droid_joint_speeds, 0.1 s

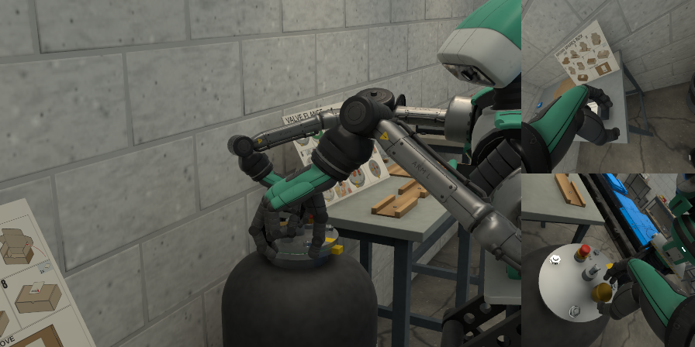R joints 102 12 -110 51 -65 115 15, 521 -138 74, 0 -1 -100, -92 -40 0, 44, tips 14 18 124, 24 76 125, 6 77 125, -10 40 61, -22 40 54. L joints 136 114 -96 137 82 -91 31, 339 399 232, 0 -1 -100, -99 -17 1, 44, tips 15 -17 125, 24 -76 125, 6 -77 125, -10 -40 66, -22 -39 60. Torso joints 249. Base. Camera 90 1193 567, 34 -91 -26, -94 -34 -3

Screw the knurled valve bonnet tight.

[0.03, 0.06, -0.02, 0.22, -0.14, -0.07, -0.21, 0.54, 0.000, 0.000, 0.000, 0.000, 0.000, 0.000, 0.000, 0.000, 0.000, 0.000, 0.000, 0.000, 0.000, 0.000, 0.000, 0.00, -0.01, 0.00, 0.00, 0.00, 0.00, 0.01, 0.54, 0.000, 0.000, 0.000, 0.000, 0.000, 0.000, 0.000, 0.000, 0.000, 0.000, 0.000, 0.000, 0.000, 0.000, 0.000, 0.000, 0.000, 0.000, 0.00]
